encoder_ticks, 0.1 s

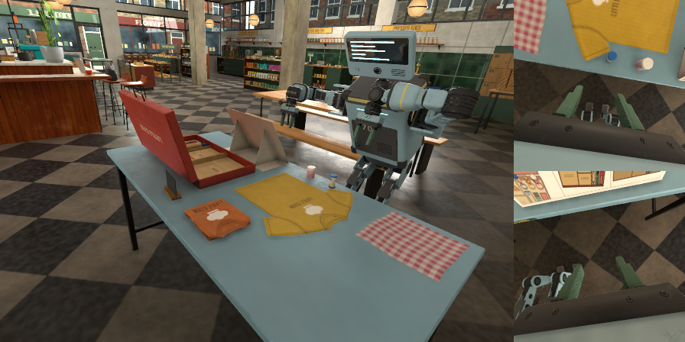R joints 126 117 -88 137 90 -85 16, 290 -486 153, 22 1 -98, 5 -100 1, 59. L joints 143 32 -92 132 -88 86 -84, 399 93 225, 31 -2 -95, -6 -100 0, 59. Torso joints 359. Base. Camera 1547 672 588, -60 -68 -41, -76 65 4
3482,3381,1047,3602,3067,1085,2234,59,3669,2415,996,3546,1046,3032,1090,59,359,0,0,2048

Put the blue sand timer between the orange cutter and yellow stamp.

3481,3379,1046,3602,3066,1086,2237,59,3669,2415,996,3546,1045,3032,1090,59,359,0,0,2048
